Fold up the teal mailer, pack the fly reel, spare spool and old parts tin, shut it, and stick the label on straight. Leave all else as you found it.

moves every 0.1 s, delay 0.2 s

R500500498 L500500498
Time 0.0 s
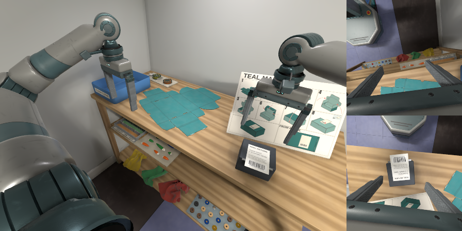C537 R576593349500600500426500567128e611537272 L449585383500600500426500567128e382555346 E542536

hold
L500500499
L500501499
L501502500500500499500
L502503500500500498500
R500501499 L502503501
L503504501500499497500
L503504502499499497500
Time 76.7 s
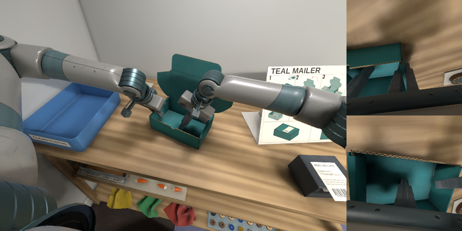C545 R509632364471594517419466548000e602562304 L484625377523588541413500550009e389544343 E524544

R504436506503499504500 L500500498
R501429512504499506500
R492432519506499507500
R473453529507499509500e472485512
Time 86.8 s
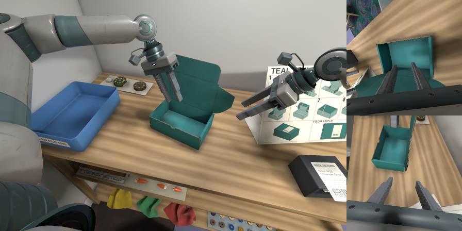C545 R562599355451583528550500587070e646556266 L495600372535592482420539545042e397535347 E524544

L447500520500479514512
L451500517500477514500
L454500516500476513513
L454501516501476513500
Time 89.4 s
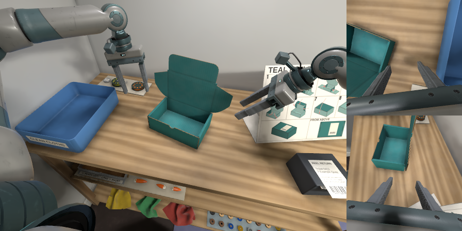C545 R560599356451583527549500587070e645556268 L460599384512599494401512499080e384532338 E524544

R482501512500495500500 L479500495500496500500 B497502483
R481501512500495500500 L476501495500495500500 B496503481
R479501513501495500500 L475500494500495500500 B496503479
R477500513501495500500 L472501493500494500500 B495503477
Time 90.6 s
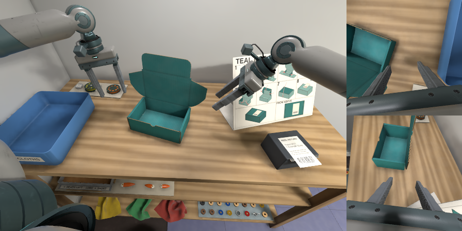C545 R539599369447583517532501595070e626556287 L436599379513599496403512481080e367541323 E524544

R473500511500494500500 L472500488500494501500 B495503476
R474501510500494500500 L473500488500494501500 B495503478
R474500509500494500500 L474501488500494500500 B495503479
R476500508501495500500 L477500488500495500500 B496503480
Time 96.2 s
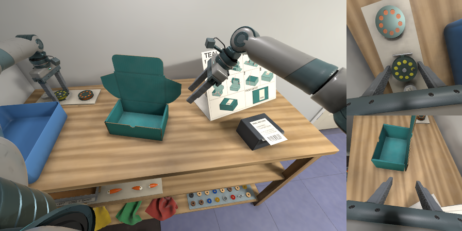C545 R516600378445583509515500599070e605557302 L353631415500600500493500400082e372552330 E524544

L502499497500500500493
hold
L502498496
L502492496
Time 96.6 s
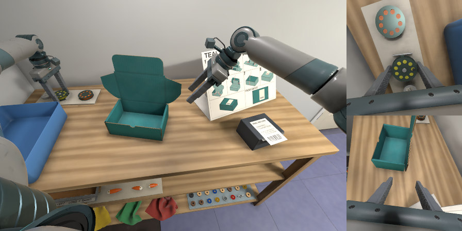C545 R516600378445583509515500599070e605557302 L353631415500600500493500400075e373552330 E524544

L502483496e511496511
L503469496
L503459496
L503463496
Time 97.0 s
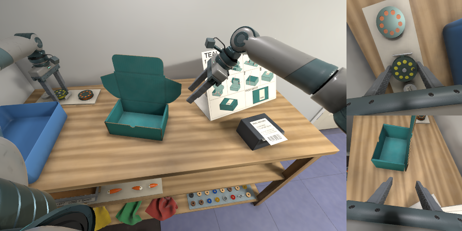C545 R516599378445583509515500599070e605556302 L352627415500600500493500400075e372549329 E524544

hold
L502490495499500500500
L502497496
hold
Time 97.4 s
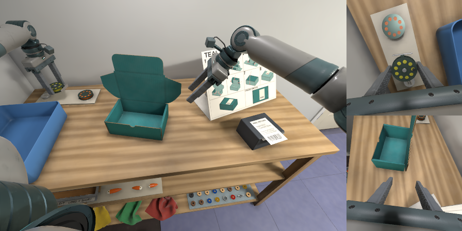C545 R516599378445583509515500599070e605556302 L353618415500600500493500400075e372546329 E524544

hold
L525492500500501500500
L547485504500502500500
L567479507500503500500
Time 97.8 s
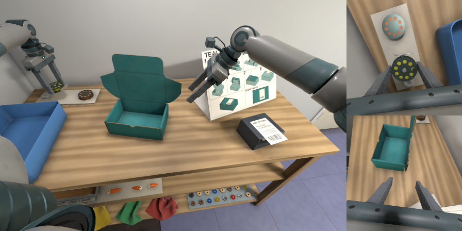C545 R516599378445583509515500599070e605556302 L353617415500600500493500400075e373546329 E524544

L575477507500503500500e515490514
L577477506500503500500e517488514
L577477502500503499500
L572479488500503499500
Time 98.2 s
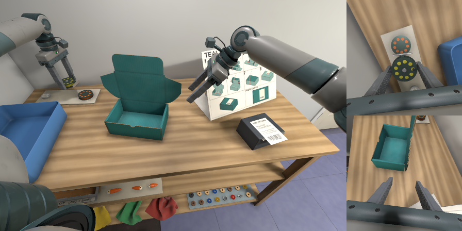C545 R516599378445583509515500599070e605556302 L374611418499600500490500401075e374542330 E524544

L565480471500504499500
L547486450500504499500
L530490433500504499500
L516496423
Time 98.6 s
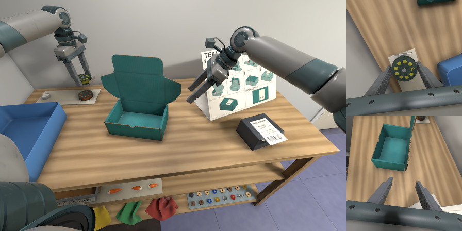C545 R516600378445583508515500599070e605556302 L393606414499600501486500401075e374540330 E524544

L508498418499503499500
L505500417499503499500
L508500418499503500500
L519500424499503500500
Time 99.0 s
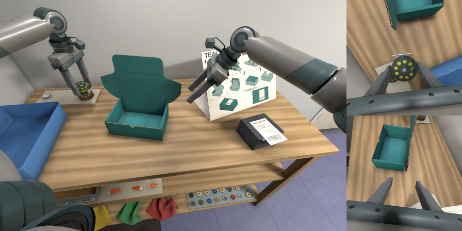C545 R516600378445583509515500599070e605557302 L399604392500600502483501401075e362545317 E524544

L534500432498504500500
L552500449498504500500
L566501467499504499500
L575501483499503499500e521480532
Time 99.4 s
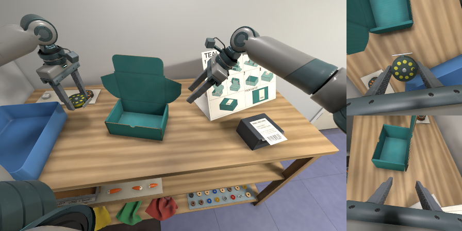C545 R516600378445583509515500599070e605557303 L407604368499600501479501402075e354553305 E524544

L579501492499503499500e528472541
L580501496499503499500e536470547
L581500498500503499500e541470548
L581501498500503499500
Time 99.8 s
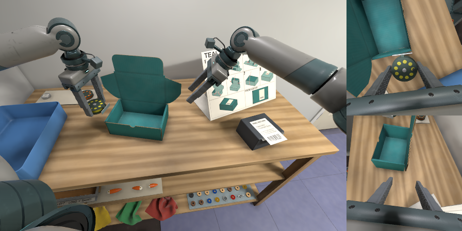C545 R516600378445583509515500599070e605556302 L430605364499600500476500403075e362544317 E524544

L582501499500503499500
L582504499500503499500
L578509500500503499500
L560525500e543498533
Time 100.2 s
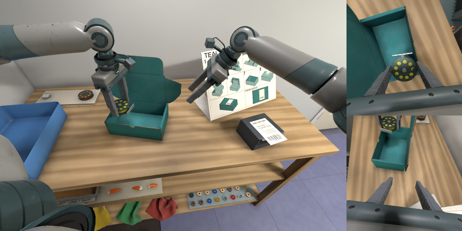C545 R516600378445583509515500599070e605556302 L454605364499600500472500404075e378535333 E524544

L539542500e527511522
L519557499e510522512
L507563499e502527507
L502555499
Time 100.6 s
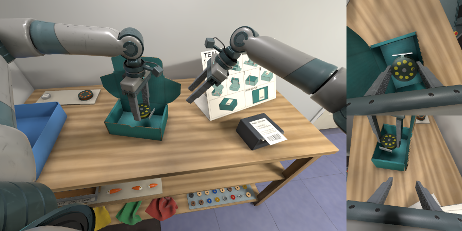C545 R516600378445583509515500599070e604556302 L469615364499600500471500404075e390535343 E524544

L501542499
L501527499
L501516499
hold
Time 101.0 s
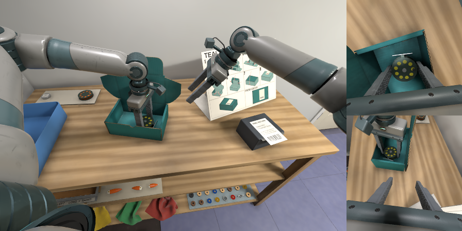C545 R516600378445583509515500599070e604556302 L470630364500600500471500404075e392541344 E524544

hold
hold
L500502499500500500510
L500502499500500500507
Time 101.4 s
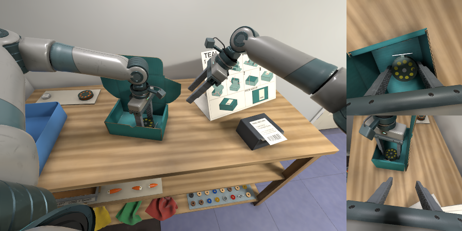C545 R516600378445583509515500599070e604556302 L470632364500600500471500404075e392542345 E524544

hold
hold
L501496498
L501478498
L501457498
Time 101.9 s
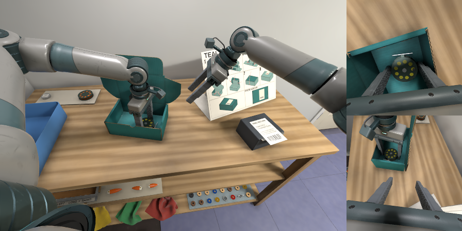C545 R516600378445583509515500599070e604556302 L470632364500600500471500404082e392542345 E524544

L501439498e489478489
L498433498501501500503e488475487
L482439496501505501500
L463452495502510502500
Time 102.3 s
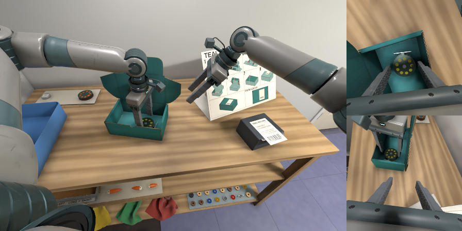C545 R516600378445583509515500599070e604556302 L470620364500600500471500404082e390536342 E524544

L441470493502515503500
L426485491503519503506
L417495490503521504500
L414499490503523504503
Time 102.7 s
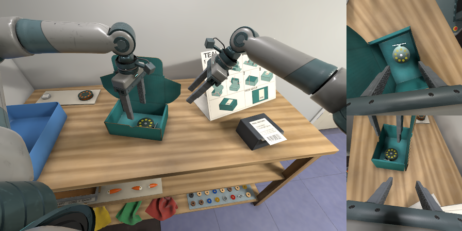C545 R516600378445583509515500599070e604557302 L458605363499600503461502408091e378535333 E524544

L413500492503523504500
L413501497504524505500
L416503509504524505500
L421505524504525505500
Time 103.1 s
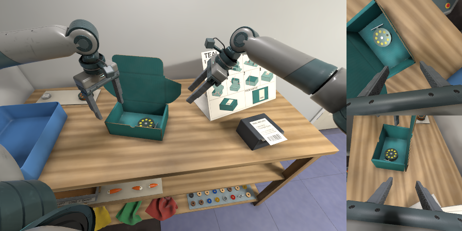C545 R516600378445583509515500599070e605557302 L432604361497600507440504420094e359547314 E524544

L431507543504525505500
L442508559504525505503
L451509571505524505500
L457509577505524505500
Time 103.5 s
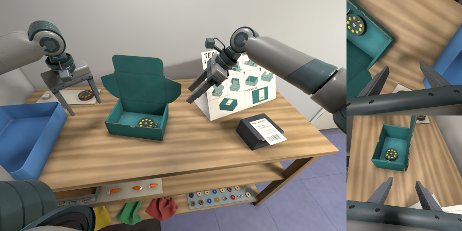C545 R516600378445583509515500599070e605557303 L408606369496599512421504439094e353554303 E524544

L460509579505523505500
L461509580506523505500
L462509580506523504500e523484534
L464509577506522504500e526483538
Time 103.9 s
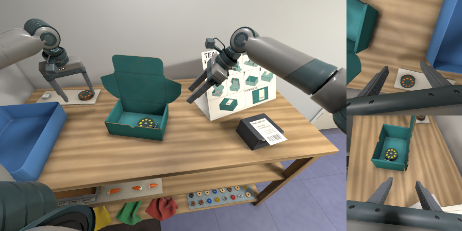C545 R516600378445583509515500599070e605557302 L395609392496599516408502461097e356551309 E524544

L473506558505516504500e522485530
hold
hold
L499498504502501501500
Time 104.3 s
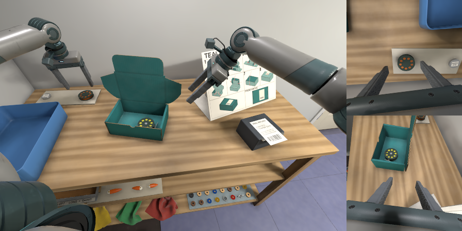C545 R516600378445583509515500599070e605557302 L385611414497598521402501482097e362546317 E524544

hold
hold
hold
hold
